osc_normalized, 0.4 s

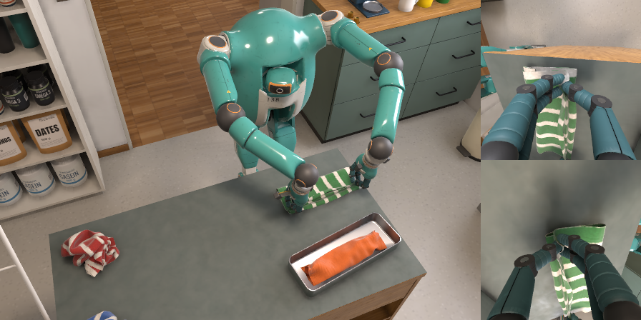R 545 -133 898, -25 1 -97, -97 2 25, 0, tips 0 -5 146, 12 2 147, -12 4 147. L 527 126 899, -25 0 -97, 97 -1 -25, 0, tips 0 9 146, 12 -2 147, -12 -3 147. Base. Camera 1281 -576 2101, -62 22 -76, 34 94 -1

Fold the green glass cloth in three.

[0.000, 0.000, 0.000, 0.000, 0.000, 0.000, 0.84, 0.000, -0.261, 0.111, 0.000, 0.240, 0.079, 0.000, 0.218, 0.073, 0.000, 0.000, 0.000, 0.000, 0.000, 0.000, 0.82, 0.000, 0.232, 0.102, 0.000, -0.229, 0.074, 0.000, -0.231, 0.077, 0.000, 0.000, 0.000]
